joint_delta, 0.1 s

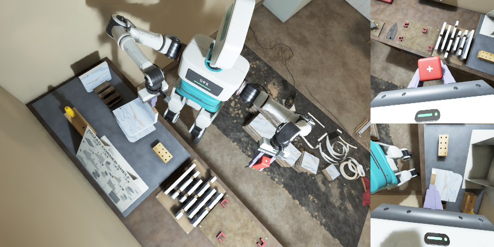R joints 134 42 -103 109 -54 95 1, 367 -168 340, 0 0 -100, 90 -44 -1, 0. L joints 135 85 -92 118 -84 107 -138, 386 422 372, 43 7 -90, 17 -99 0, 42. Torso joints 389. Base. Camera 758 36 1317, -37 -1 -93, -47 86 18

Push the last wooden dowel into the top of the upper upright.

R488507495517487485505501 L500497500499501501502490 B500500500
